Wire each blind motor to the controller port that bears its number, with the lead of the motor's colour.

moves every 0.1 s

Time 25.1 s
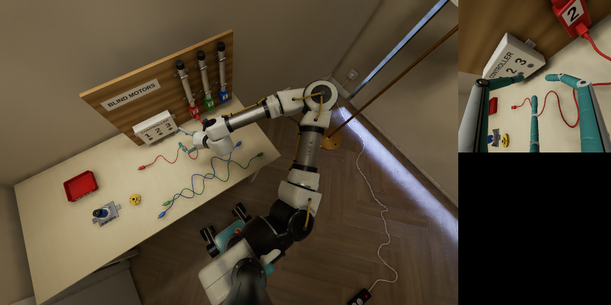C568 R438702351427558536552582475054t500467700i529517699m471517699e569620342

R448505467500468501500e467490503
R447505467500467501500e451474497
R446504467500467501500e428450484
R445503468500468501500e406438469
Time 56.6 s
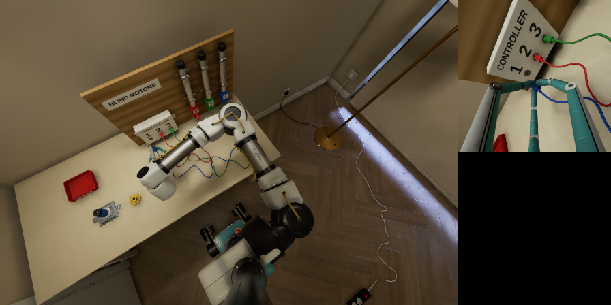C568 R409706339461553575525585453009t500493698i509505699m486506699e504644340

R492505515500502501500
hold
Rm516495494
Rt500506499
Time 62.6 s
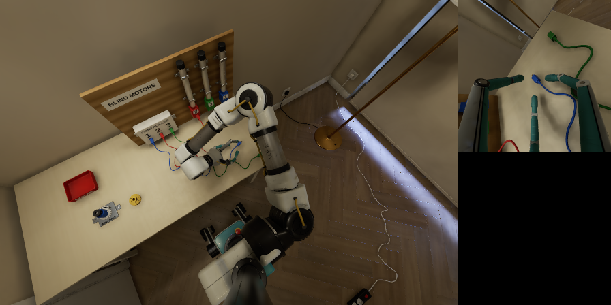C568 R506717345558557558459582459054t500466699i529517700m471517700e519615339

hold
R501500500t500502501i497498500m503499500
R504501503t500504501i495497500m505498500
R509503508500501500500t500504500m505497500
R513505512t500506500i495497500m504497500
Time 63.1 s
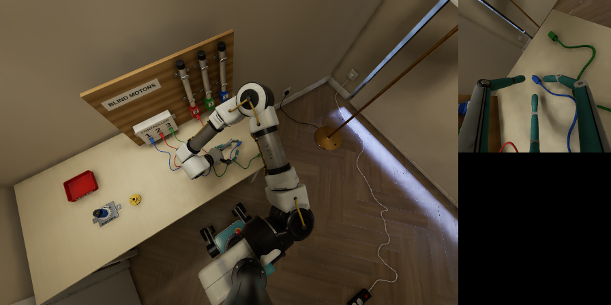C568 R507718347558557558459582459045t500470700i524514700m475515700e520616339

R514506513t500506500i495497500m504497500
R512507511t500505500m504497500
R509508508t500506500i495497500m504498500
R505508504t500506500i495497500m505498500
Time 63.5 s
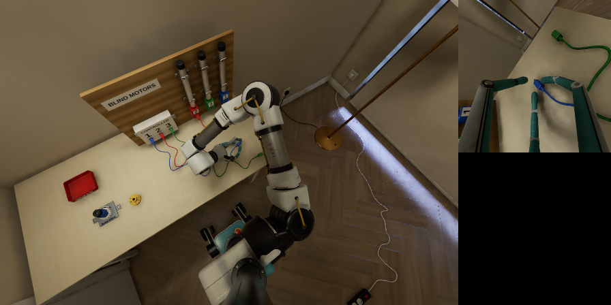C568 R511721351558557557459582460033t500477700i519511700m480511700e524617341

R502508502t500505500m504498500
R501507500t500506500i495497500m504497500
R500506499t500505500i496497500m504497500
R500505499t500505500i495497500m504498500
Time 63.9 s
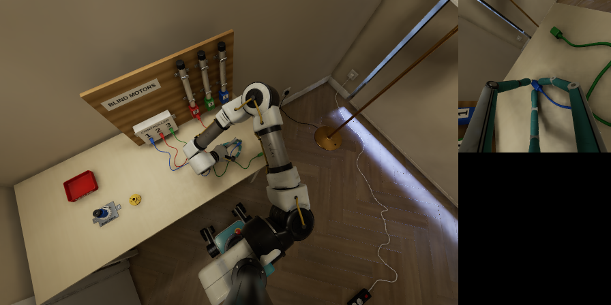C568 R512723352558557557459582460020t500484700i514508700m485509699e524619342

R500504499t500505500i495497500m504498500
Rt500505500i499500500m500501500
Rt500505500m500502500
Rt500503499i495499498m505500499
Rt500507497i488496496m511497497
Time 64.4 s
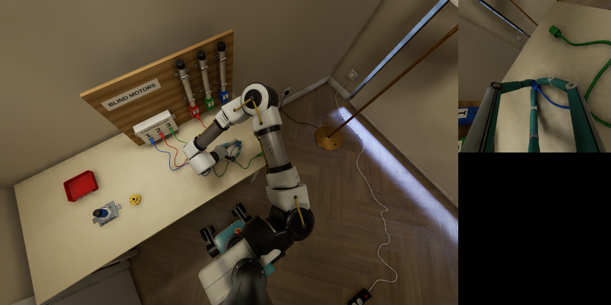C568 R512725352558557558459582460013t500489700i512505700m486505699e524620342

Rt500511495i483493494m516494495
Rt500512495i483493494m516494494
hold
Rm516494494
hold
R499499499
R498492497
R497482497500499500500
R495467503501491500500t500508497i483493493e512473492
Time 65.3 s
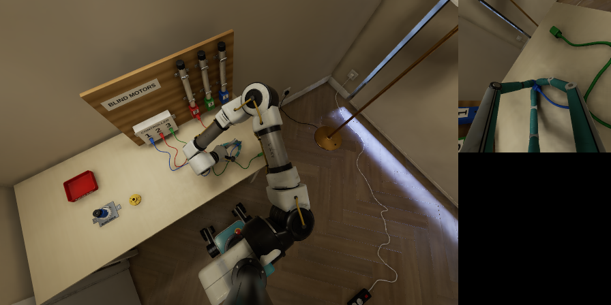C568 R512723351558557558459582459009t500492698i510504699m488505699e524619341

R495457511501482500500e523461488
R497458521501473500500
R500466527501469499500e552470494
R502476532502466499500e569488502
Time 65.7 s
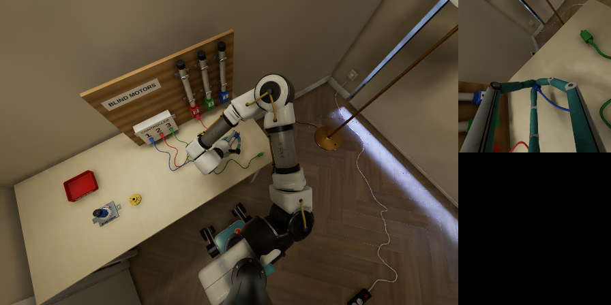C568 R510711357544557569469582452009t500492698i510504699m488505699e535606338

R502481534502466500500e585504505
R503484535502465500500t500507498i482494493m517494494e601516502
R503487535502466500500e612526495
R503491535502466500500e619539485
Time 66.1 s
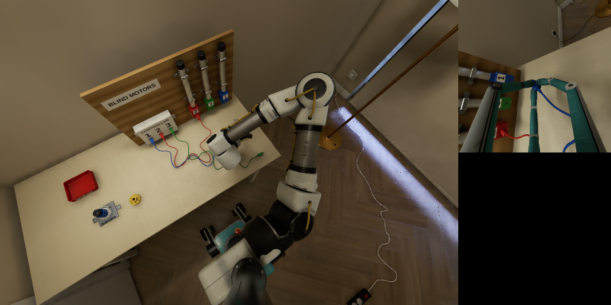C568 R508705372509556582493583444009t500492698i510505699m488505699e567609339

R502494535502466500500e621553473
R502497535503467500500e615562463
R501499533503468500500e602574456
R498502534502470500500e582578456
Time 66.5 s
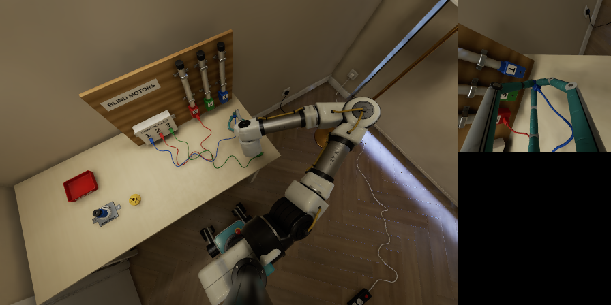C568 R506704384478555581514584447009t500492698i510505699m487505699e604627328

R495504537502473500500m517495494e558571464
R492506536502479500500e531546479
R490507531e507517497
R490506520e496502506
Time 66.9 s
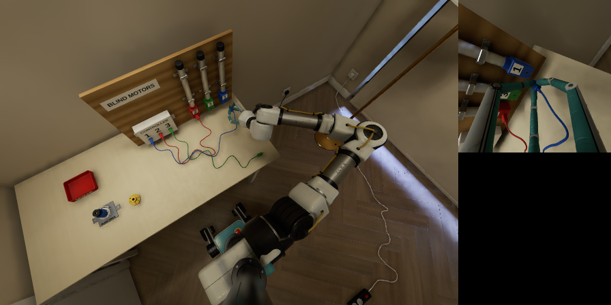C568 R502706396458553573527585454009t500492698i510505699m487505699e616644319

Re494498506
hold
R499499499500500501500t500506498i482494493m518496493
hold
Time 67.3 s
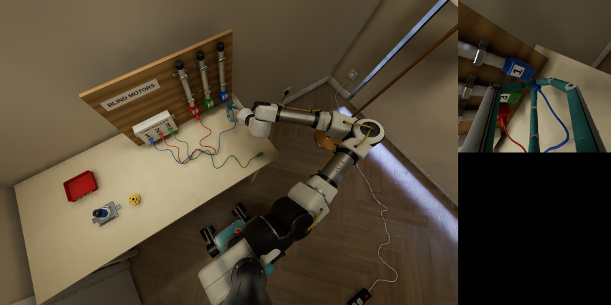C568 R501707399457553573528585455009t500492698i510505699m488505699e615643322

hold
Ri482495493
R498499503t500511496i475490489m526491489
R496500507500499500500t500513495i472489488m528489488
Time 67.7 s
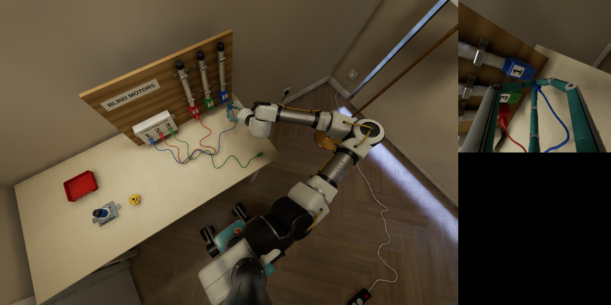C568 R501707399456553573527585455008t500493698i510505699m488506699e615643322

R494501510i472489487
R494501510500498500500m529489488e495500506
R494500508e496501505
R495499507t500511496m528490488e497503505
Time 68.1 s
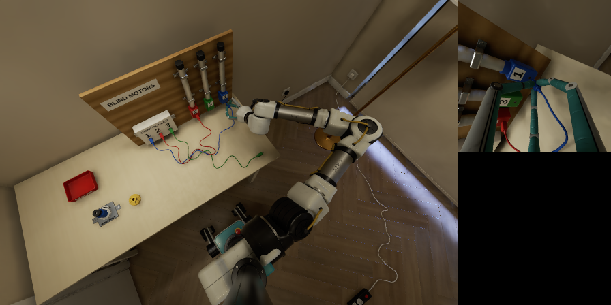C568 R499708402455553572528585455008t500494698i510505699m488506699e613642323

R495499506i472489488e496501505
R495498506e496501505
R495498506e496501504
R495497506e497501504
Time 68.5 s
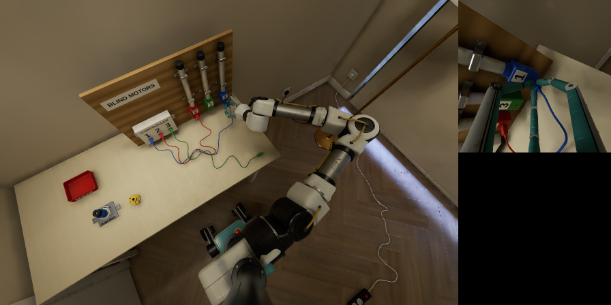C568 R498708405455553572528585455007t500494697i510506699m488506699e611642325

R495497507e496501504
R495497507501500500500e496502503
R496498506t500509497m528490488e497501503
Re498500502
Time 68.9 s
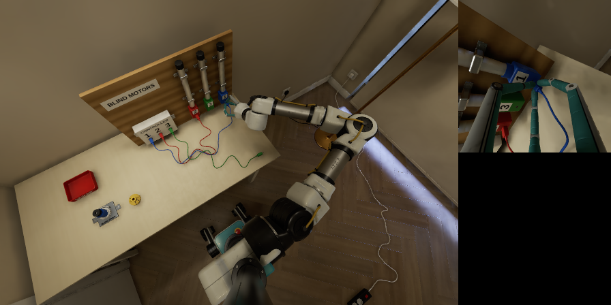C568 R497708406455553572528585455007t500496697i509507699m488508699e610643326

R497498505t500507498
hold
hold
R498499501t500503499i486493495m515494495
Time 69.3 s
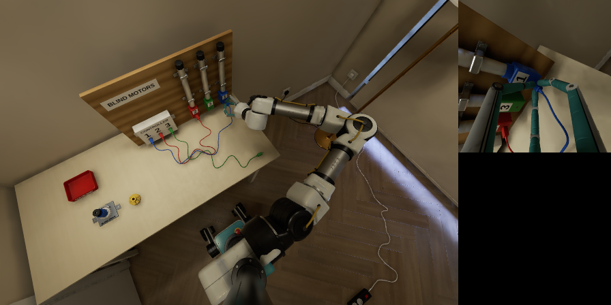C568 R496708407455553572528585455008t500496697i510508699m488508699e610642327

R500499499t500500499i500500501m500500501e503506497
R500500498t500499500i501500500m499500500e505509496
R501500497500500500500t500498500i501500500m499500500e504509497
R503501493499501499500t500497500i501501499m499501499
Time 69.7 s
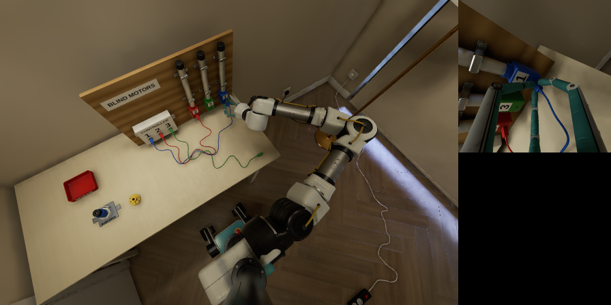C568 R497708406455553572528585455012t500495697i512508700m485509700e611644325

R504502489497501498500t500497500i501502499m499501499
R504504488497501498500t500487502i507504500m493505500
R504505490497501498500t500482502i508503500m491505500
R502504493t500484502m494503500
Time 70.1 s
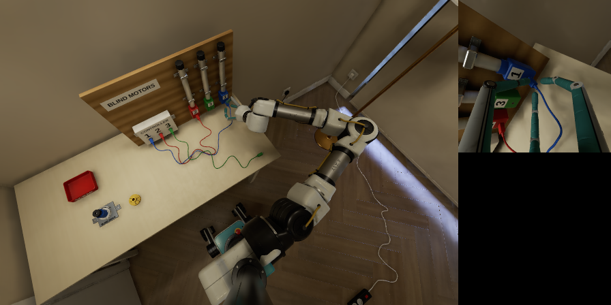C568 R499710402457557571529582452034t500478699i519512700m478514699e612645324

Rt500494501m499500500
Rt500501500i501500500m502498500
Rt500502500
hold
Ri495496501m505497501
Ri496497501
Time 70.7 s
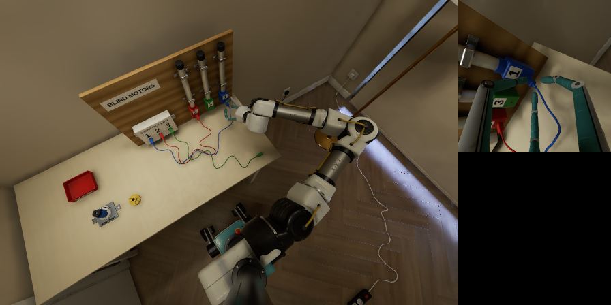C568 R499710402458557570530582451033t500476699i519511700m480512699e612645324

Ri495497501m504497501
Ri493497500m505497501
Ri493496499m506497500
Ri493496499m507496500
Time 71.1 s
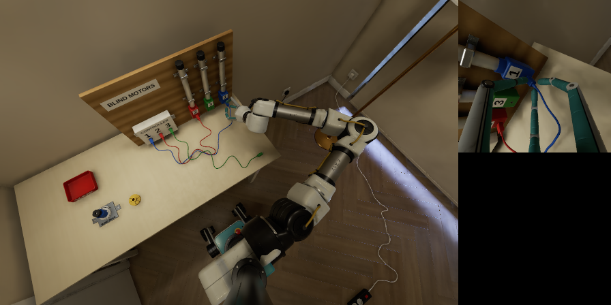C568 R499710402458557570530582451022t500476699i511507700m487508701e612645324

Ri494496499m508496499
hold
Ri495497499m507496498
Ri494496499m508494498
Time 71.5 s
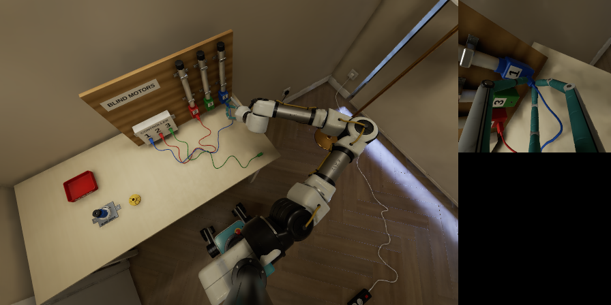C568 R499710402458557570530582451015t500476699i508504700m492505700e612645324

Ri492496498m509493497
Ri491496497m509493496
Ri492496497
Ri494496497
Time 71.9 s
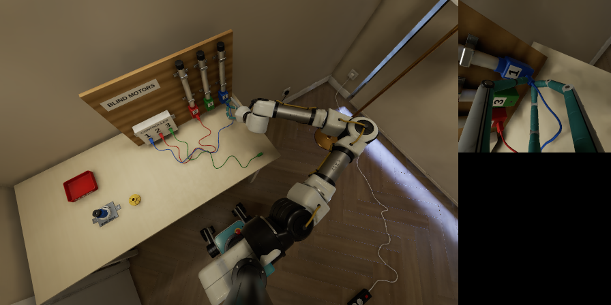C568 R499710401458557570530582451009t500476699i504503699m496502699e612645324

hold
Rt500505500i501500500m499501501
hold
R500497501t500501500i500499500m500501500
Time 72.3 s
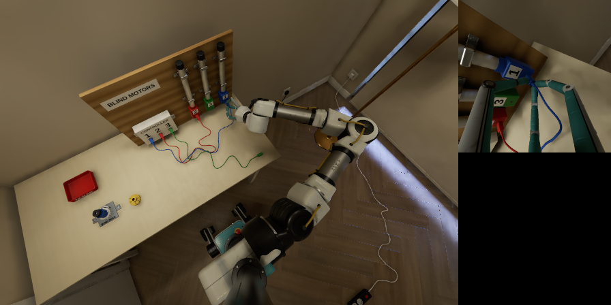C568 R499710402458557570530582451009t500479700i504504699m495503699e612645325

Rt500502499i493494497m507495497
R499497501t500506497i488490494m512491494
R498496502t500509497i486489493m514490493
R496495505i486490493
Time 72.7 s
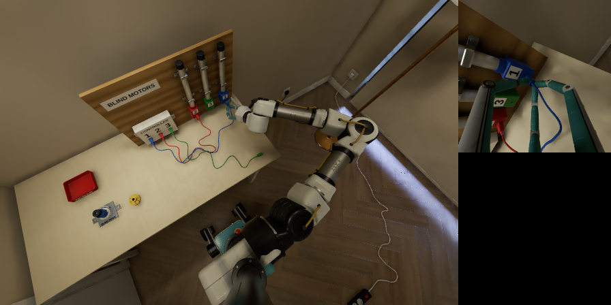C568 R499710402458557570530582451007t500480699i504503699m496503699e612645325

R496494507i487491494m513491494
R495494508
R494494510t500505499
R493493511m513488494
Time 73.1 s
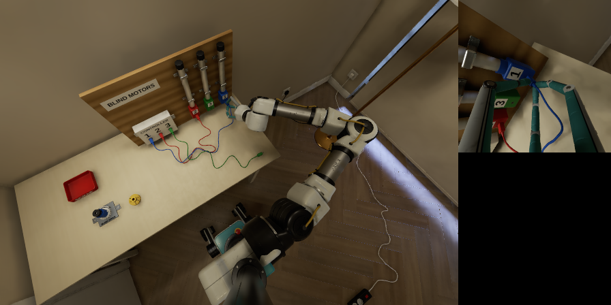C568 R498709403458558570530581450008t500483698i504506699m496506699e611644326

R492492513t500506498m513489494
R492492512
R494494510i486487494
R495494509m514486494
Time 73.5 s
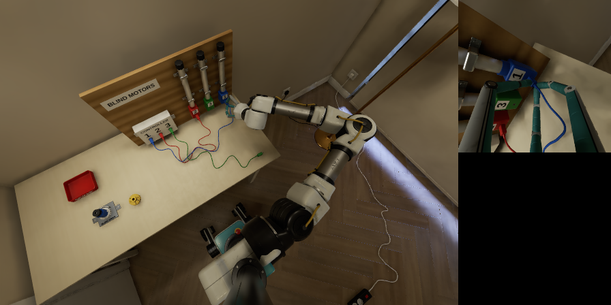C568 R497709404458559569530581450009t500487696i503510699m496509699e610643327

hold
hold
hold
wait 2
R499499502t500501500i492490497m509491497
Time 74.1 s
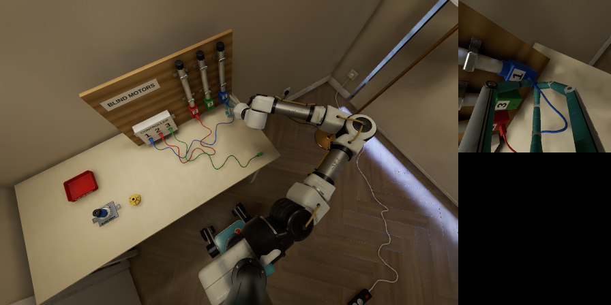C568 R497709405458559569530581450009t500487696i503510699m496509699e609643327

R502502497t500501500i498498500m502498500
R502503495t500499500i501500500m499500500
R502502495t500499500i501501500m499501500
R503500493t500498500i501502500m499502500
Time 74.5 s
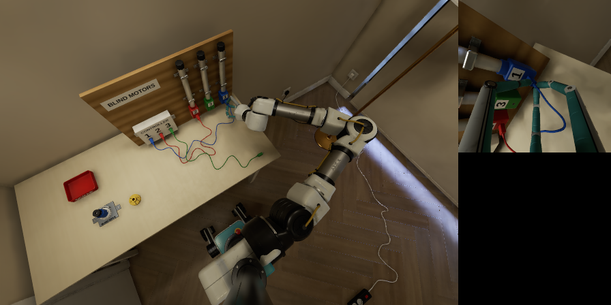C568 R498709403458557570530582451012t500485697i505510700m494509700e611645325

R505497489t500499500i502502500m498502500
R509488484t500492501i509504500m490504500
R511479478500500499500t500482502i518506500m483506500
R515472467498501492500t500480502i520506500m481507500
